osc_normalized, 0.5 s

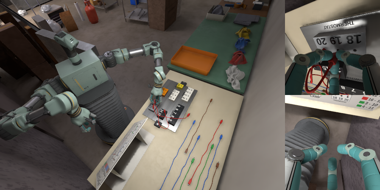R 436 -123 299, -1 0 -100, -1 -100 0, 23, tips 0 -20 147, 17 10 146, -17 9 146. L 438 345 73, 21 -35 -91, -54 74 -40, 10, tips 0 16 146, 11 -2 143, -12 -2 143. Base. Camera 886 11 947, -53 27 -80, 57 81 -10

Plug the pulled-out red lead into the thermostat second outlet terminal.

[-0.003, 0.001, 0.001, 0.000, 0.000, 0.000, 0.68, 0.000, 0.000, 0.000, 0.000, 0.000, 0.000, 0.000, 0.000, 0.000, 0.003, 0.003, -0.042, 0.002, 0.009, 0.000, 1.00, 0.000, 0.000, 0.000, 0.000, 0.000, 0.000, 0.000, 0.000, 0.000, 0.000, 0.000, 0.000]
